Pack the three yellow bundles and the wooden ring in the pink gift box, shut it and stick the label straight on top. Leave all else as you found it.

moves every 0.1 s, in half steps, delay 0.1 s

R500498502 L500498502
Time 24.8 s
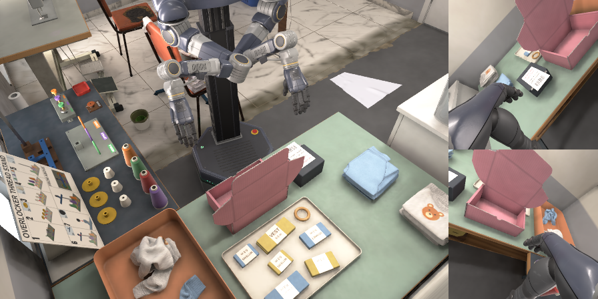C550 R454722458500600500529500404096t515488623i521606624m504606625r487607622l472604602e501699520 L552724491500600500471500596096t515512623i521394624m504394625r487393622l472396602e496720548

hold
R500496498498500500500
R499490492494500499500
R498484486490498497500e491506491
R498476482487498496500e486512486
R497472476483498494500e484512484
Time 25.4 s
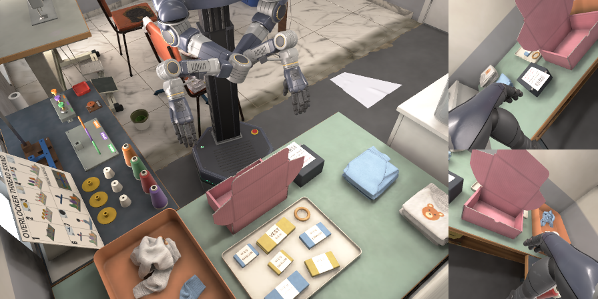C550 R453720456501600496529496404096t515488623i521606624m504606625r487607622l472604602e500699519 L552724491500600500471500596096t515512623i521394624m504394625r487393622l472396602e496720548

R496464470479498495500e484510482
R496456468477496495500e479512479
R496450468475494493500e477516477
R498446468471494492500e469516476
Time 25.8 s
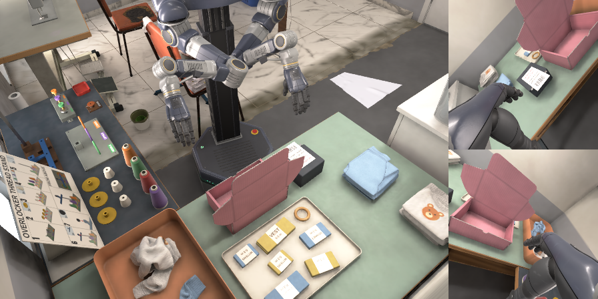C550 R453713449505598482531481407096t515488623i521606624m504606625r487607622l472604602e497702515 L552724491500600500471500596096t515512623i521394624m504394625r487393622l472396602e496720548

R498440468469492494500e469518476
R500434470467488494500e466518474
R503430475465486494500e460520473 L500500502
R506428481465484494500e456522473
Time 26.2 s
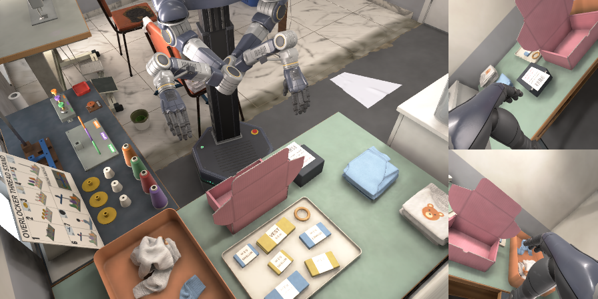C550 R453700441511591461536460416096t515488623i521606624m504606625r487607622l472604602e490706509 L552724491500600500471500596096t515512623i521394624m504394625r487393622l472396602e496720548

R508428487465480496500e452524474
R511428494465476496500e448522474
R517426504465474496500e447522477
R520428512466472498500e443524479
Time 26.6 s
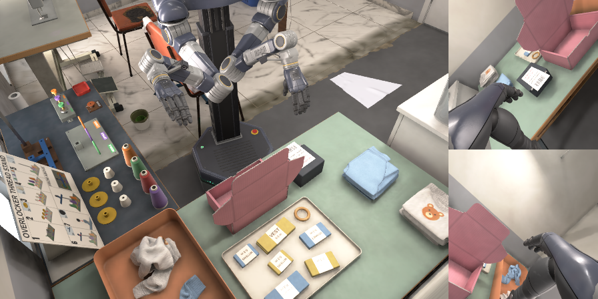C550 R455684436521578441545439435096t515488623i521606624m504606625r487607622l472604602e480710504 L552724491500600500471500596096t515512623i521394624m504394625r487393622l472396602e496720548

R525430521468470500500e437522480
R530430528470466502500e431518479
R533428536472464506500e420510474
R533432540477466509500e414504473
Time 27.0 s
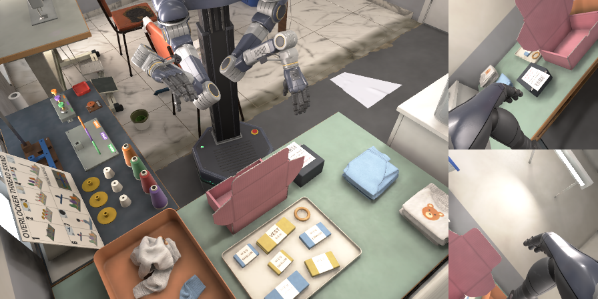C550 R459670439533565431556428459096t515488623i521606624m504606625r487607622l472604602e466714499 L552724491500600500471500596096t515512623i521394624m504394625r487393622l472396602e496720548

R535442536485472512500e414494475
R532452530492478513500e416486477
R531464524498484516500e417480481
R529478518504488518500e417476485
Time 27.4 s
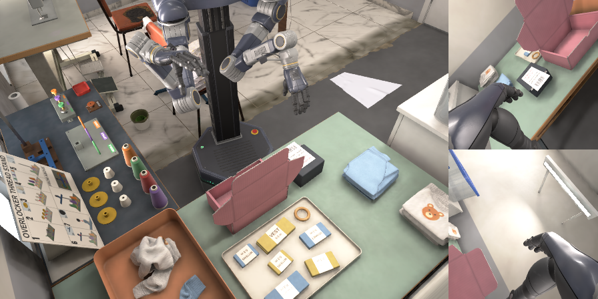C550 R468655446544559432570430485096t515488623i521606624m504606625r487607622l472604602e447713493 L552724491500600500471500596096t515512623i521394624m504394625r487393622l472396602e496720548

R524494515509492519500e418474491
R519508510513494521500e417476497
R515520506517496520500e416474503
R508532503521500519500e420472506
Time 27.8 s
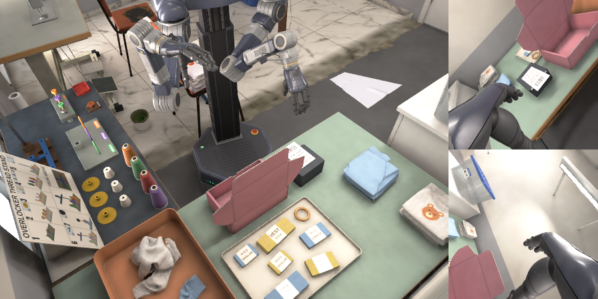C550 R472654449539568438579441486096t515488623i521606624m504606625r487607622l472604602e429707491 L552724491500600500471500596096t515512623i521394624m504394625r487393622l472396602e496720548

R502542502525504519500e423472512
R496550499527506519500e426472518
R488554498529508518500e430474521
R479558497528510516500e436474522
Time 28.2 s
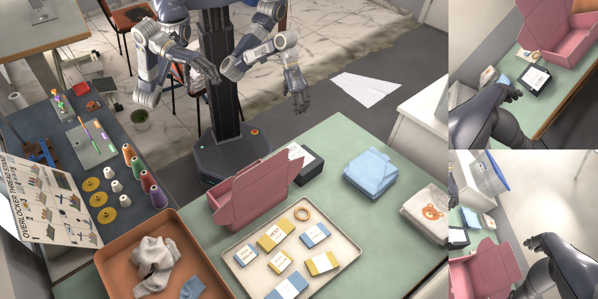C550 R472664449526584452588459475096t515488623i521606624m504606625r487607622l472604602e412701494 L552724491500600500471500596096t515512623i521394624m504394625r487393622l472396602e496720548

R473560497528512514500e439476526
R469558498528514513500e445476527
R468556500528514511500e449476529
R468552500525516509500e455478528
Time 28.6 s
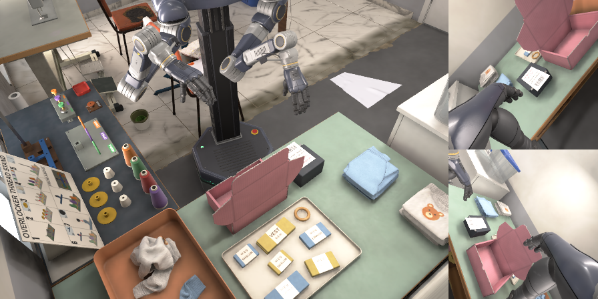C550 R466678449512595471588476459096t515488623i521606624m504606625r487607622l472604602e398695499 L552724491500600500471500596096t515512623i521394624m504394625r487393622l472396602e496720548

R466548502523516509500e463480525
R466544504521514507500e467482524
R470538504519514506500e473484522
R472532504517512504500e478486519
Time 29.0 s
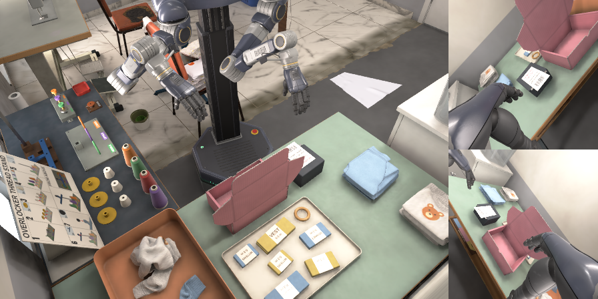C550 R458689449504599488584490446096t515488623i521606624m504606625r487607622l472604602e389691505 L552724491500600500471500596096t515512623i521394624m504394625r487393622l472396602e496720548

R476526505515510504500e484488514
R483520506510508503500e489490509
R491512505506506501500e493496507
R494506503e493496507
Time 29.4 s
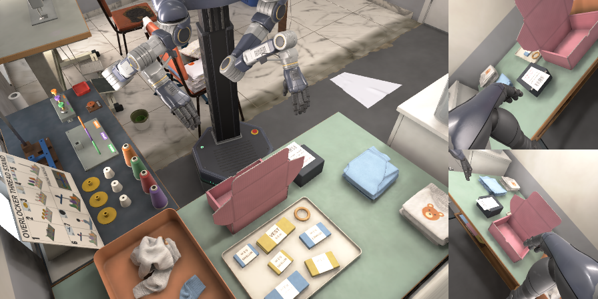C550 R453695450500600499579499439096t515488623i521606624m504606625r487607622l472604602e385689509 L552724491500600500471500596096t515512623i521394624m504394625r487393622l472396602e496720548

Re496496503
R500498502500500502500
hold
R503498504
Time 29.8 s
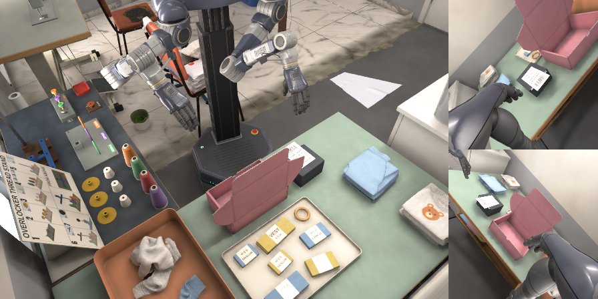C550 R452696450500600500579500438096t515488623i521606624m504606625r487607622l472604602e384688510 L552724491500600500471500596096t515512623i521394624m504394625r487393622l472396602e496720548

R503498504
L502498502
L506494501498500500500
L510488499494498501500
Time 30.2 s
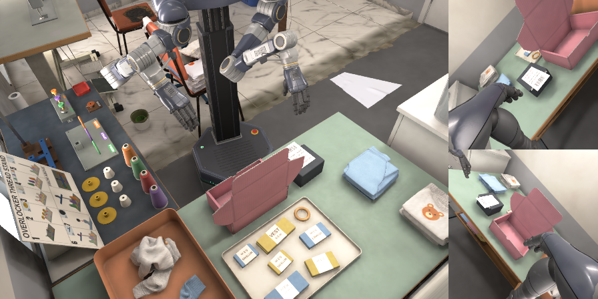C550 R452696450500600500579500438096t515488623i521606624m504606625r487607622l472604602e384687510 L552724491500600500471500596096t515512623i521394624m504394625r487393622l472396602e496720547

L516482496492496499500e515504492
L521476493492496499500e520506485
L527472492490496497500e526504481
L531466492486494498500e527504478
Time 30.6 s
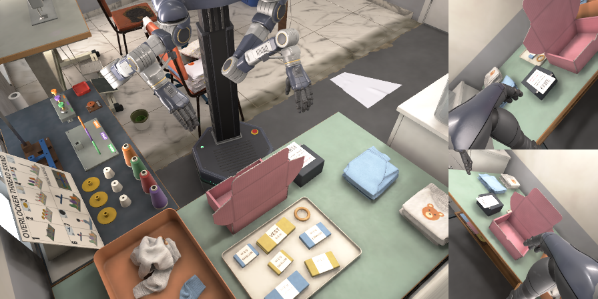C550 R452696450500600500579500438096t515488623i521606624m504606625r487607622l472604602e384687510 L555720489501600495469504595096t515512623i521394624m504394625r487393622l472396602e499720545

L535462491486494498500e533504476
L537456493483494496500e537502473
L542452495483494494500e543504472
L546448496481494494500e549504471
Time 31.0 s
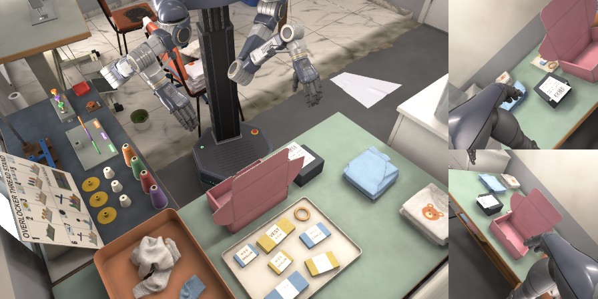C550 R452696450500600500579500438096t515488623i521606624m504606625r487607622l472604602e384687510 L562712486503599485465515593096t515512623i521394624m504394625r487393622l472396602e506720540

L548444498481494492500e555504473
L551442501481494490500e559506474
L551442505480494488500e566506477
L550440510480494488500e570506481
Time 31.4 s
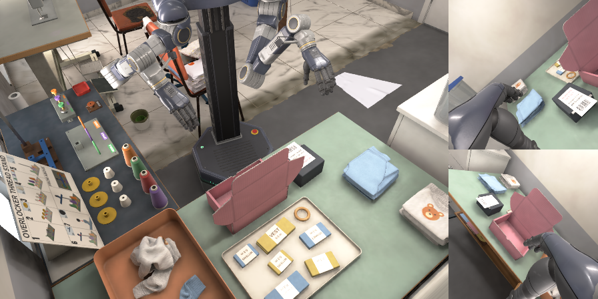C550 R452696450500600500579500438096t515488623i521606624m504606625r487607622l472604602e384687510 L572700485510595472463530588096t515512623i521394624m504394625r487393622l472396602e518721533

L548440514482494486500e577506486
L546442516484496484500e581506489
L545448520487496481500e584506495
L541450523489498481500e587504501
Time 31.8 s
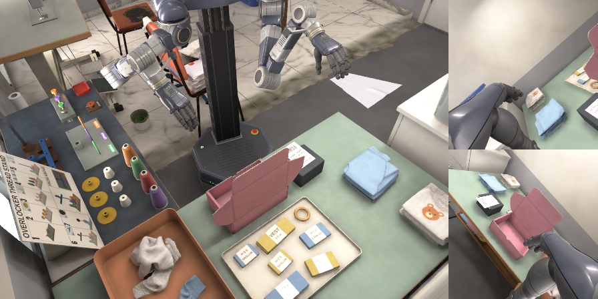C550 R452696450500600500579500438096t515488623i521606624m504606625r487607622l472604602e384687510 L583687486521589460463545581096t515512623i521394624m504394625r487393622l472396602e534722530

L537452521491500481500e590502508
L530456516495504476500e591500514
L519460510500512472500e591498520
L508462497506522469500e594490522
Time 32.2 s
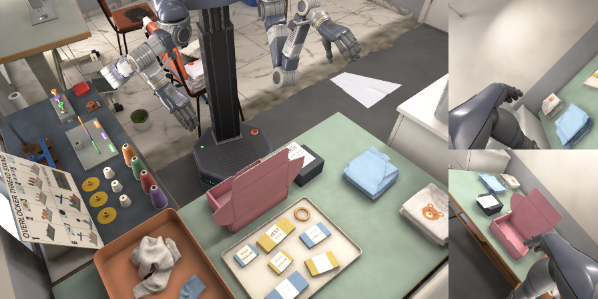C550 R452696450500600500579500438096t515488623i521606624m504606625r487607622l472604602e384687510 L591676490535582455471555578096t515512623i521394624m504394625r487393622l472396602e554722531

L496466484513532464500e598480528
L486476474521542459500e599474531
L480490468529548456500e593468534
L480504470533550459500e588462539
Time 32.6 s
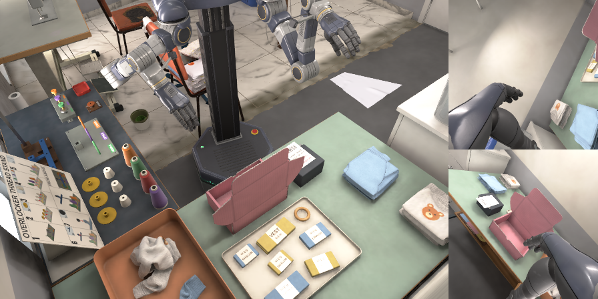C550 R452696450500600500579500438096t515488623i521606624m504606625r487607622l472604602e384687510 L591669486546575454505550586096t515512623i521394624m504394625r487393622l472396602e575718536

L483518478536550465500e583460546
L489530489536548469500e577458550
L498540498539546475500e571456553
L505546509540542483500e564454556
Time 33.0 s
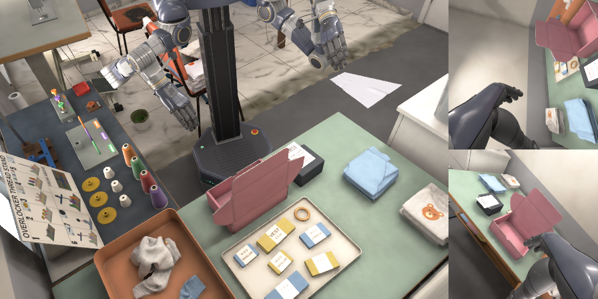C550 R452696450500600500579500438096t515488623i521606624m504606625r487607622l472604602e384687510 L588673481551574456547519586096t515512623i521394624m504394625r487393622l472396602e593709546

L513550521541538491500e559454563
L520552532540534497500e553454568
L527552539538530501500e545454569
L530548546535524508500e537458568
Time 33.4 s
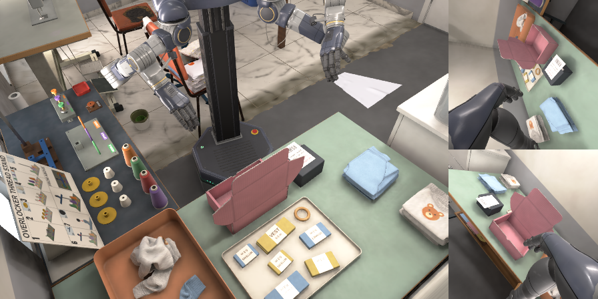C550 R452696450500600500579500438096t515488623i521606624m504606625r487607622l472604602e384687510 L590684485547581466571488570096t515512623i521394624m504394625r487393622l472396602e607699559

L531544552532520514500e531456569
L532538556530516516500e527454569
L532532556527512519500e521456566
L532526556521508521500e514460559
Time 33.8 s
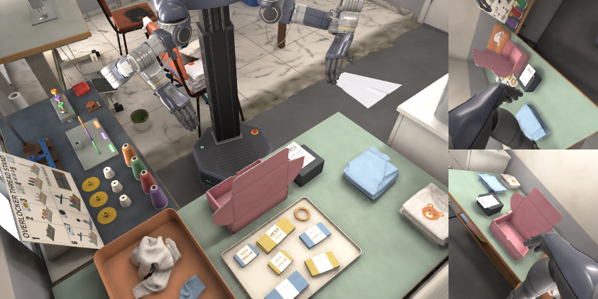C550 R452696451500600500579500438096t515488623i521606624m504606625r487607622l472604602e384688510 L597695496537591481582478553096t515512623i521394624m504394625r487393622l472396602e614689575

L529518555517504522500e508468559
L529514553515500522500e505464552
L527510549513498521500e502466548
L524508545509496519500e500472544
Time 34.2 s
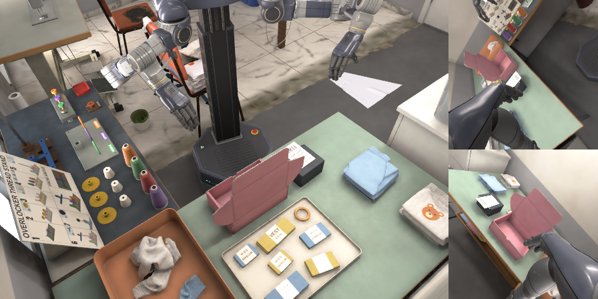C550 R452696451500600500579500438096t515488623i521606624m504606625r487607622l472604602e384687510 L603700508521598494587485548096t515512623i521394624m504394625r487393622l472396602e616681588

L522504542506496517500e497476543
L521502536504496516500e498478534
L518498530502494514500e497482527
Re500498500 L513498524502494512500e497484523
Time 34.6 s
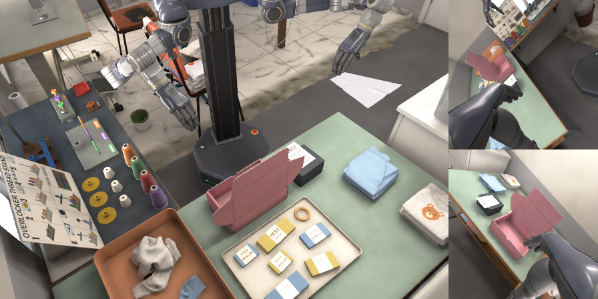C550 R452696451500600500579500438096t515488623i521606624m504606625r487607622l472604602e384688510 L608701517508600499587494549096t515512623i521394624m504394625r487393622l472396602e616676598

L511498521501496508500e496486519
L508498515501498506500e497492510
L503498510501498504500e499498506
Le500498500
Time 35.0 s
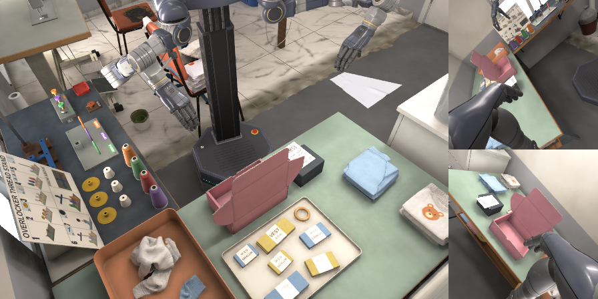C550 R452696451500600500579500438096t515488623i521606624m504606625r487607622l472604602e384688510 L611701521501600500585500552096t515512623i521394624m504394625r487393622l472396602e615673602

hold
hold
hold
hold
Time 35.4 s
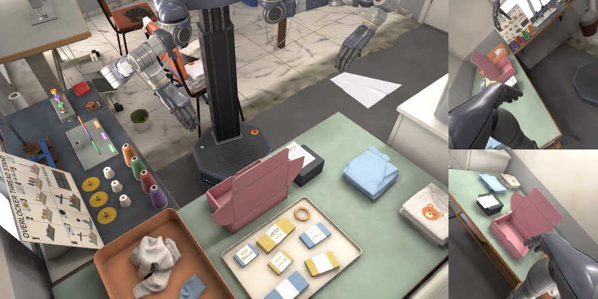C550 R452696451500600500579500438096t515488623i521606624m504606625r487607622l472604602e384687510 L611701522500600500585500553096t515512623i521394624m504394625r487393622l472396602e615673602

hold
hold
L499498504
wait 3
B501500499
B506500493
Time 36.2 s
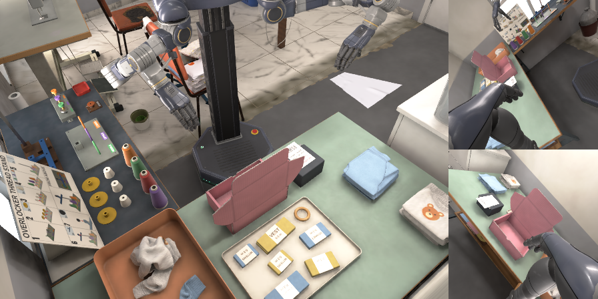C550 R452696451500600500579500438096t515488623i521606624m504606625r487607622l472604602e384687510 L611701522500600500585500553096t515512623i521394624m504394625r487393622l472396602e615673603

B515501485
B524501476
B532501468
B540501460
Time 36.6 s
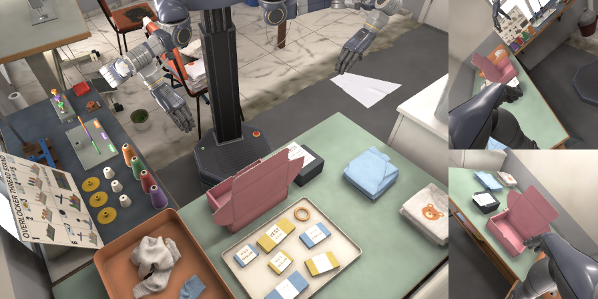C550 R448696448500600500576500435096t515488623i521606624m504606625r487607622l472604602e383687508 L609701512500600500587500549096t515512623i521394624m504394625r487393622l472396602e617673592

B546501454
B550501449
B554501445
B556501442
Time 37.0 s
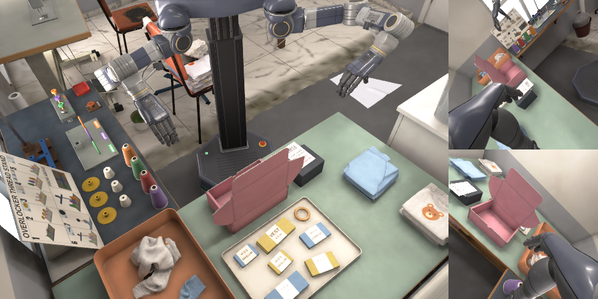C550 R435696434500600500566500425096t515488623i521606624m504606625r487607622l472604602e378687505 L603701477500600500593500537096t515512623i521394624m504394625r487393622l472396602e622673555

B557501441
L496498503 B557501442
B556500444
B552500447
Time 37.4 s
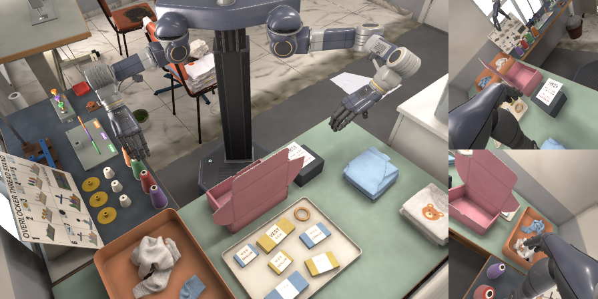C550 R414696422500600500552500415096t515488623i521606624m504606625r487607622l472604602e371687501 L588701434500600500598500520096t515512623i521394624m504394625r487393622l472396602e620673508

B547501451
B542501457
B536501464
B528501472
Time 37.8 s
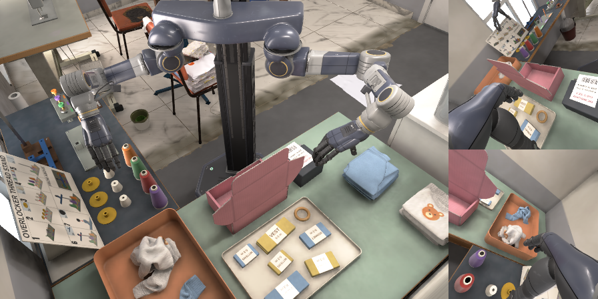C550 R395696414500600500539500408096t515488623i521606624m504606625r487607622l472604602e365687499 L569701400500600500600500505096t515512623i521394624m504394625r487393622l472396602e612673469

B519501480
B510501489
hold
hold
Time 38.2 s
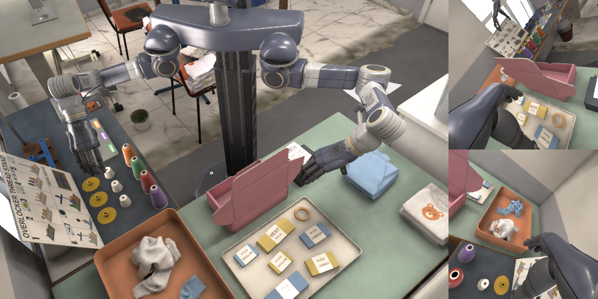C550 R387696412500600501533501406096t515488623i521606624m504606625r487607622l472604602e362687499 L559701386500600500600500499096t515512623i521394624m504394625r487393622l472396602e606673453

hold
hold
hold
L487518494500508500500t500493501i500507501m500508500r500508500l500505503
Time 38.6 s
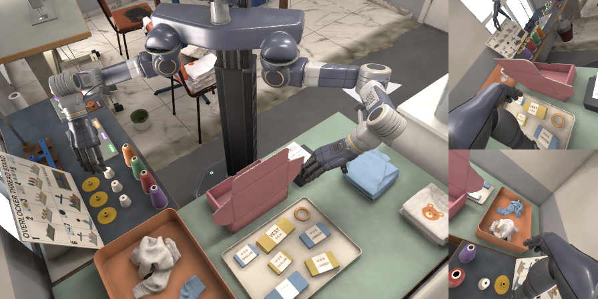C550 R387696413500600500533500406096t515488623i521606624m504606625r487607622l472604602e362687499 L559701387500600500600500499096t515512623i521394624m504394625r487393622l472396602e606673452

R501498504 L472540489500518500500t500489501i500512501m500512500r500512500l500509505
L459562479500528500500t500488501i500513501m500512500r500512500l501509504
L448576472500534500500t500496501i500501500m500501500r500506500e468530438
L442582469500536500500t500482501i500508501m500504500r500505500l500504502e461530436
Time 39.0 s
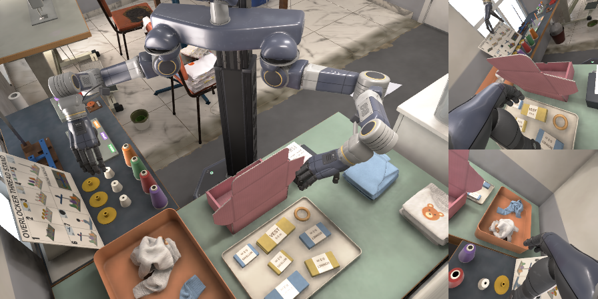C550 R387696412500600500533500406096t515488623i521606624m504606625r487607622l472604602e362687499 L554709384500600500599500486081t515501624i521406626m504405625r488405622l472404607e604677446

L444582469498538500500t500497500i500503500m500505500e453534432
L446580469498538500500m500505500e447530432
L446576473498536500500t500501499r500501500e443524435
L448572474498536500500t501482499i500508500m500505500
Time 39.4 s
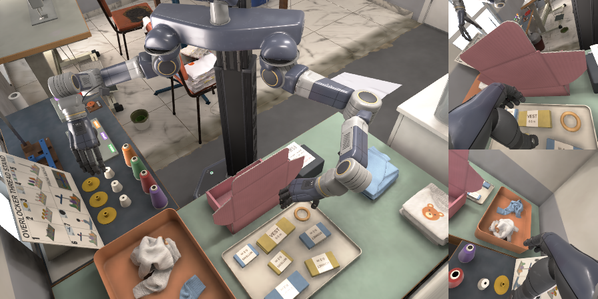C550 R387696412500600500533500406096t515488623i521606624m504606625r487607622l472604602e362687499 L542727377500600501591500459069t515495625i521411626m504410625r488409622l472408608e594684432

L451568478500538500500t500498500i500501500m500502500
L453564482500538500500t500506500m500499500
L456556488498536500500m500498500
L467540494498528500500
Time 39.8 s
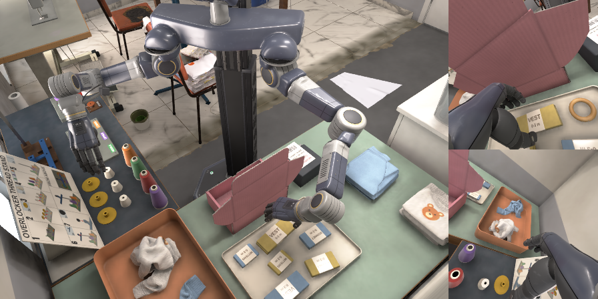C550 R387696412500600500533500406096t515488623i521606624m504606625r487607622l472604602e362687499 L531743372500600501576501435063t515490625i521412626m504412625r488410622l472408608e580689420

L480526499500520498500
L490514501500510500500
hold
L500498500498500500500
